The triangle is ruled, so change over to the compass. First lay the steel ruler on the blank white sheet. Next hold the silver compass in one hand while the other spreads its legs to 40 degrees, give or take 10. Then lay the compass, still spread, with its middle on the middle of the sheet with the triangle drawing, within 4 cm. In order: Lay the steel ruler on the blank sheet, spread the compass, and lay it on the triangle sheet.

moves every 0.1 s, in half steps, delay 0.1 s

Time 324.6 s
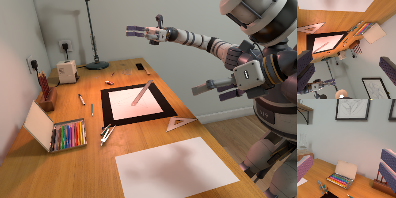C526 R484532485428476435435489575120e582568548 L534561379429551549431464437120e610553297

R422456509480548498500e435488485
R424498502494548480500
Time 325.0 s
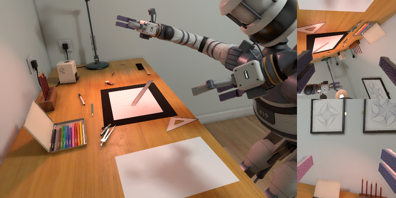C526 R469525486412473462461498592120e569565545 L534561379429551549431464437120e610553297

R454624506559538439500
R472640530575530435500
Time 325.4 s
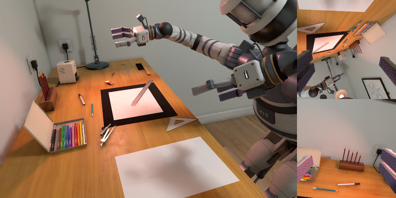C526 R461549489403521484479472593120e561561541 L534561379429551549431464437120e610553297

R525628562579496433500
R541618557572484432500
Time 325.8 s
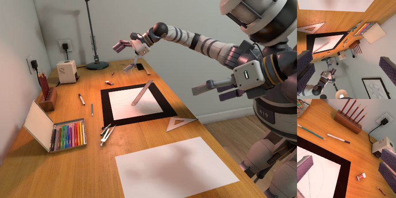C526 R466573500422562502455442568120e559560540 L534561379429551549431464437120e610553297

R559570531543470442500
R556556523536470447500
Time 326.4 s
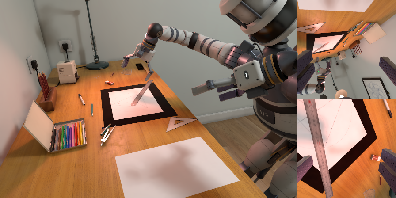C526 R481589507456589510416455530120e558559539 L534561379429551549431464437120e610553297

R508506503503496492500
hold
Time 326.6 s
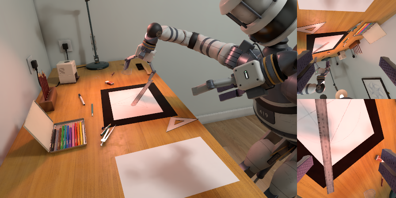C526 R482590508460591511413459526120e557558539 L534561379429551549431464437120e610553297

hold
hold
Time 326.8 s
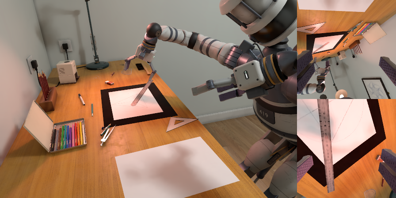C526 R483590508461591511412459526120e557558539 L534561379429551549431464437120e610553297

R500508498500500500460
R500518498502500500460
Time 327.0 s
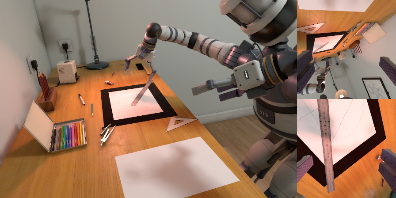C526 R483590508461591511412459526120e557558539 L534561379429551549431464437120e610553297

R498532500502500500460
R498542500
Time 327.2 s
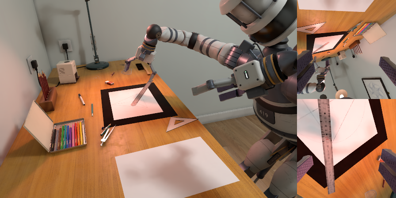C526 R482593508461591512412459525120e557559539 L534561379429551549431464437120e610553297

R498550500
R500550500500500500460
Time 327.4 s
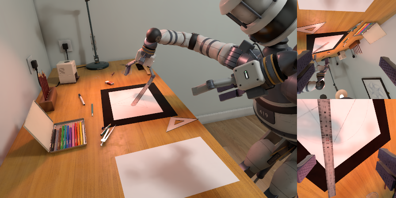C526 R482598508461591512412459525090e558560539 L534561379429551549431464437120e610553297

R500542500500500500460
R500532500498500500460
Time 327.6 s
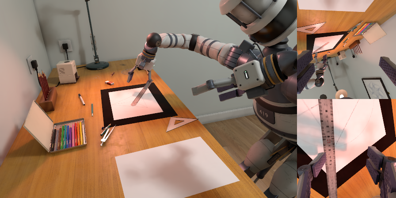C526 R482602508461591512412459526079e558561540 L534561379429551549431464437120e610553297

R500524500498500502460
R500518500500500500473
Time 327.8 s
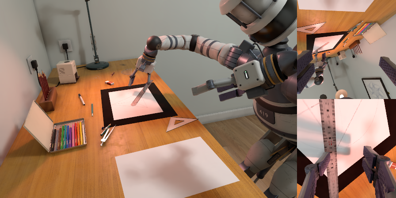C526 R482605508461591512412459526042e559562540 L534561379429551549431464437120e610553297

R500512500
R500508500500500500500
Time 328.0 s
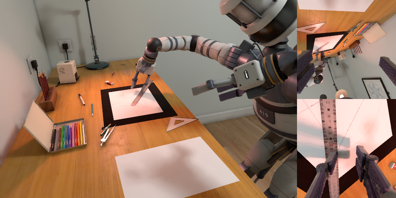C526 R482606508461591512412459526038e559562540 L534561379429551549431464437120e610553297

hold
R500504500
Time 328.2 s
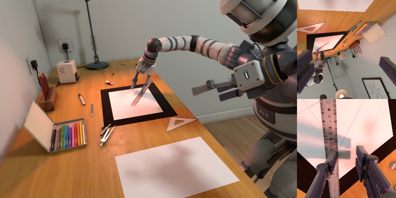C526 R482606508461591512412459526038e559562540 L534561379429551549431464437120e610553297

hold
hold
R512504499500508500500 L501502494492504501460
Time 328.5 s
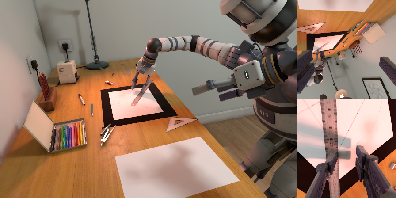C526 R482606507461591512412459526038e559562540 L534561379429551549431464437120e610553297

R526502498500518500500 L505504486484508503460
R542502496500528500500 L510508473474512506460
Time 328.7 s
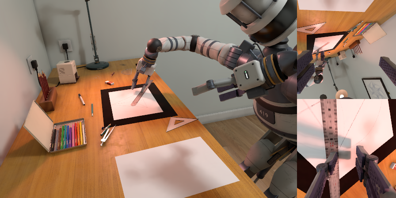C526 R483607507461591513413459528037e559563541 L534561378430552548430461440120e611554297

R554500493500536500500 L513510467468516507500
R560502493500540500500 L515512463464518507460
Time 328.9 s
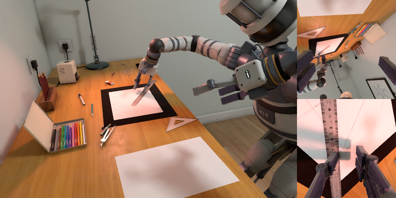C526 R488607507462591517417459537037e561563541 L536562375430555547429455447102e613554297

R562502493500540498500 L513512463462520507460
R560502493500538498500 L513512463462520507460
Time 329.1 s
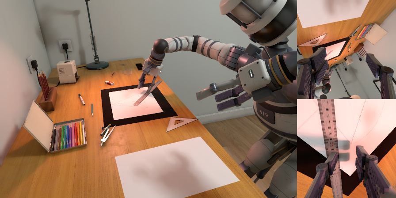C526 R494607506464591522423458548037e561563542 L537563372432558544427447457068e615555296

R555502491500536498500 L513510463464518507467
R546502494500530498500 L513510461464518507500
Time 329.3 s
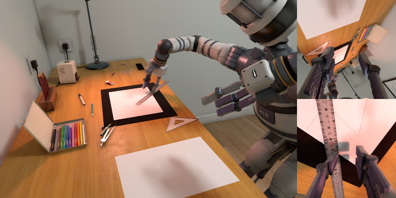C526 R499607505467591526429458557037e562563542 L538564368433562541426440470029e616556296

R534498495500522498500 L515512461462518507500
R518480500 L513512463462518507500
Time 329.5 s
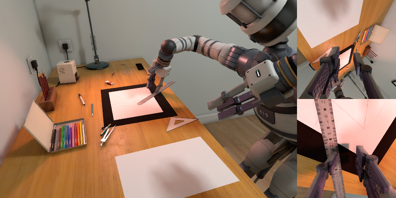C526 R504607505470591529435459564037e562563542 L540565364434565538426435482027e618557296

R515464507498502496500 L513512463462518507500
R535464531491496487500 L513512463462518507500
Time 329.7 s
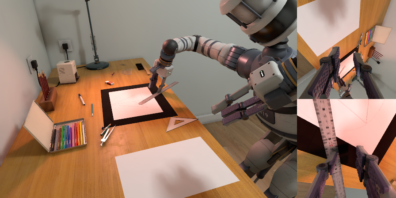C526 R505604505471591529437459566038e562562542 L541566361434567534427432495027e620558296

R561480557482494479500 L515512463462518507500
R581496575476492474500 L515510463462518507500
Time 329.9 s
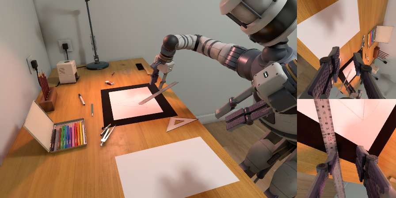C526 R509601508475593525434464566038e568565545 L542567357434570529429430508027e622559296

R587504581476492472500 L513510463462518507500
R587508579476490472500e592538518 L511510463464518507500
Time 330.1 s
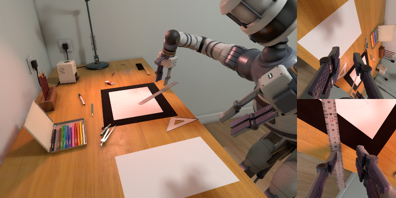C526 R517601516482597516429476567038e578570547 L544568353434571525432430522027e624560296

R583508575478490472500e583520511 L511510465466516507500
R568506563482494477500e567504506 L510508473472512506500
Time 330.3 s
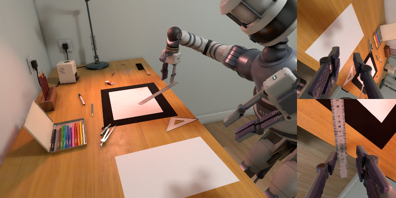C526 R525601523490599508425488566038e587573548 L545570350434572520436431534027e626561296

R546502542489496485500e542496502 L506504481480508504500
R524502522495498490500e518494500 L503504490
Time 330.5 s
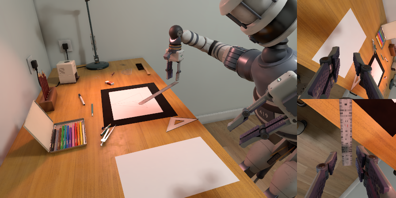C526 R532602529497600501424497565038e592573549 L546570347433572517439433543027e627562296

hold
hold
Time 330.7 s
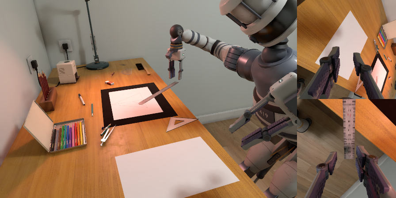C526 R534602531500600500423500564038e593572549 L546570346433572516440434545027e627562296

hold
R492520503502498500500
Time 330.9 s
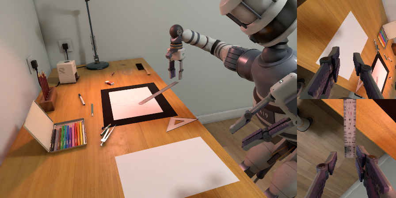C526 R534602531500600500423500564038e592572549 L546570346433573516439434545027e627562296

R486536503500496500500e506490501
R488544503e510490503
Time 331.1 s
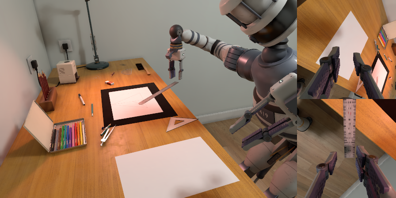C526 R533604531500600501423500563038e593572549 L546570346433573515439434545027e627562296

R496534502e510494501
R500522500e508500499
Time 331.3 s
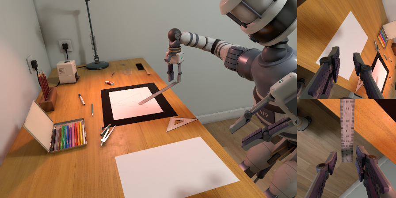C526 R532608531501600500422501563038e594571549 L546571346433573515439434545027e627562296

hold
hold
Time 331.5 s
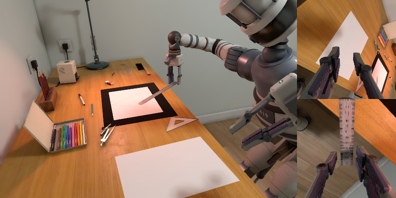C526 R532610531500600500422500563038e594571549 L546570346433573515439434545027e627562296

R500500500500500500476
hold
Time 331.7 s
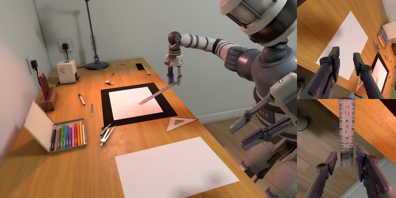C526 R532610531500600500422500563038e594571549 L546570346433573515439434545027e627562296

hold
hold
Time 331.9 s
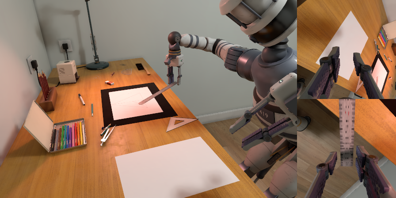C526 R532610531500600500422500563025e594571549 L546570346433573515439434545027e627562296

hold
hold
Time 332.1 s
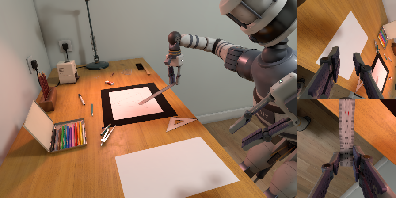C526 R532610531500600500422500563024e594571549 L546570346433573515439434545027e627562296

R500496500
R500478500
R500458500
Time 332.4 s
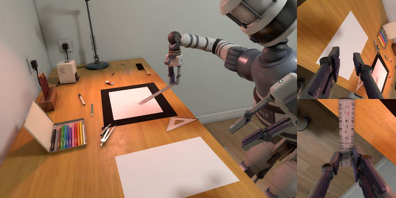C526 R532609531500600500422500563024e594571549 L546570346433573515439434545027e627562296

R500448500
R500454500e488484501 Le498500500
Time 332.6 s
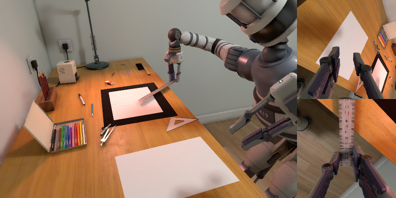C526 R532604531500600500422500563024e592570549 L546570346433573515439434545027e627562296

R500472500
R500490500
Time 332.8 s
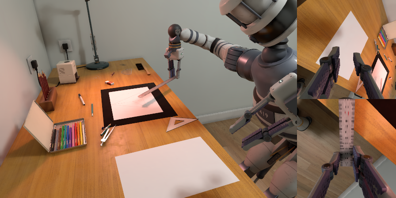C526 R532600531500600500422500563024e591569549 L546570346433573515439434545027e627562296

hold
hold
R488498481501500506500
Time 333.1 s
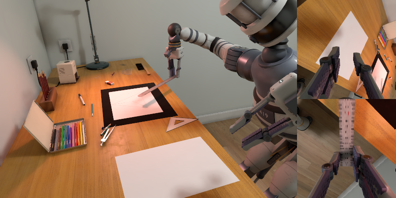C526 R532600531501600500422500563024e591569549 L546570346433573515439434545027e627562296

R476496458501500512500
R460494429504500520500 L500500500
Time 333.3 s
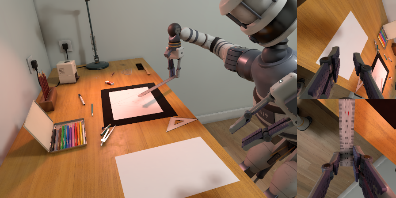C526 R530600529498600501422498563024e590568549 L546570346433573515439434545027e627562296

R448494412502500526500
R441492401502500528500
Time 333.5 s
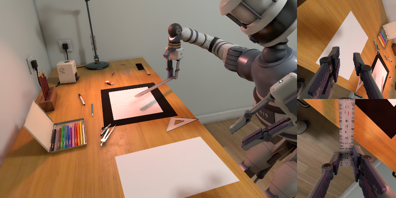C526 R526599522491600503423491563024e586568548 L546570346433573515439434545027e627562296

R441492399500500528500
R445492396500500526500
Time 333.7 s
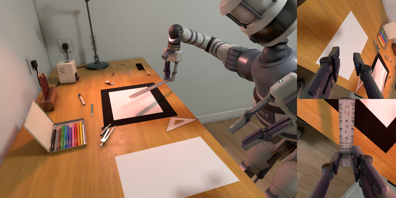C526 R521599512482598504424484563024e579567548 L546570346433573515439434545027e627562296

R451492392498500526500
R460492389496498522500
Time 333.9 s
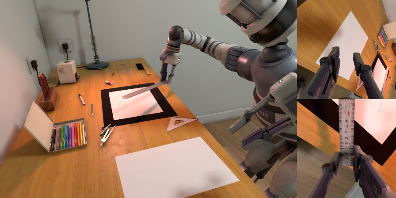C526 R515598502474596505426477563024e571565545 L546570346433573515439434545027e627562296

R472494386494498519500
R484496383491498513500
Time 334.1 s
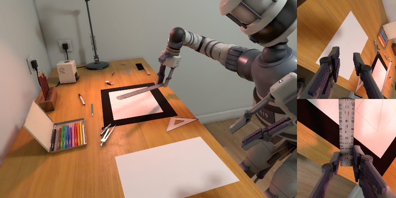C526 R512597492467594504428472563024e563564542 L546570346433573515439434545027e627562296

R494496380489498509500
R506496383484498505500e421490448 L500500500500502500500
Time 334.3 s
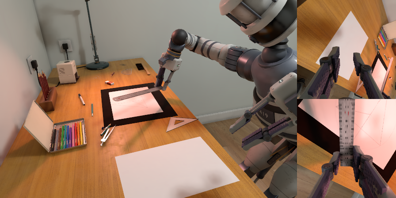C526 R510597480463593502429470564024e554562538 L546570346433573515439434545027e627562296

R516496382482496502500
R522498382482496498500
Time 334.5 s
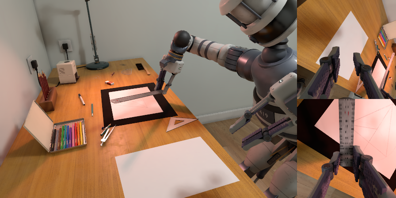C526 R511596469462592498429472565024e547561532 L546570346433573516439435545027e627562296

R524498384484496495500
R528500383484498495500
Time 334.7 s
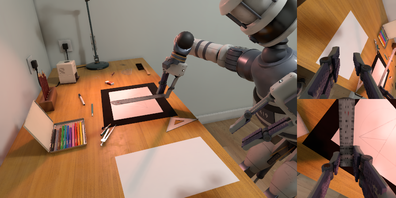C526 R513596457462592492428476565024e539559525 L546570346433573516439435545027e627562296

R528500385485498493500
R531500387489498489500e440490403
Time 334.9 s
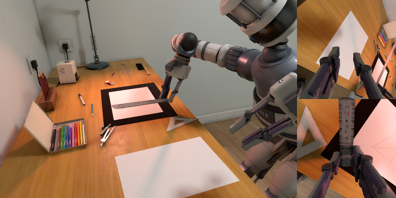C526 R516596446464592488428480566024e533557517 L546570346433573516439435545027e627562296

R530500385493498487500
R535502387498498482500
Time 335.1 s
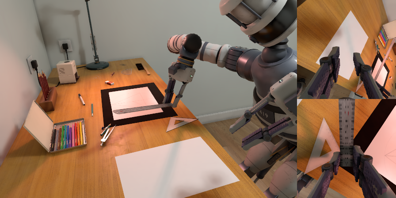C526 R519596435468594486426485566024e527556506 L546570346433573516439435545027e627562296

R537504386504500480500
R539504390510500475500
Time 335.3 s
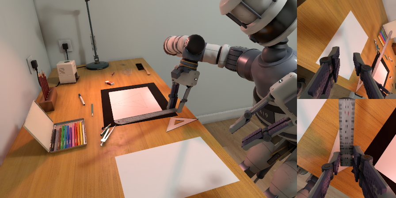C526 R522596424474596486425489566024e523554493 L546570346433573516439435545027e627562296

R539506392514500473500
R541512394516500471500
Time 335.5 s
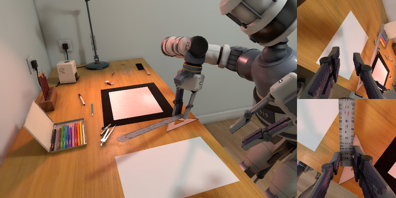C526 R526597414482598491425493566024e521553480 L546570346433573516439435545027e627562296

R540520398516500471500e507494373
R528540429510500477500e509504413
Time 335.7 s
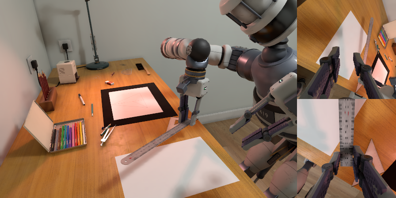C526 R530598403493600498424496565024e522552467 L546570346433573516439435545027e627562296

R515554463505500488500e503518460
R505550490
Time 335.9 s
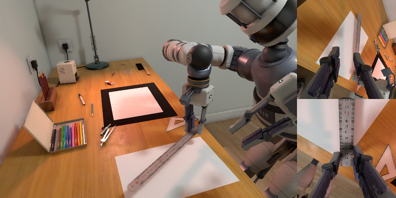C526 R533602397500600502424499565024e522554462 L546570346433573516439435545027e627562296

R502532498500502498510
R500514500500502500508
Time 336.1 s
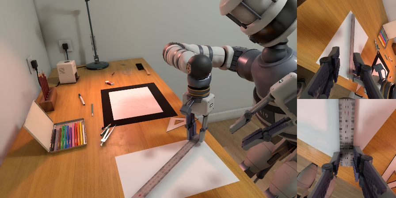C526 R533607396501600502424500565024e522555462 L546570346433573516439434545027e627562296

R498506500500500500500
hold
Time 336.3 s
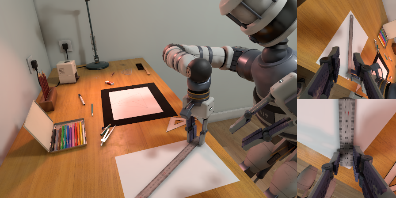C526 R533608396501600502425500566029e522556461 L546570346433573516439434545027e627562296

hold
hold
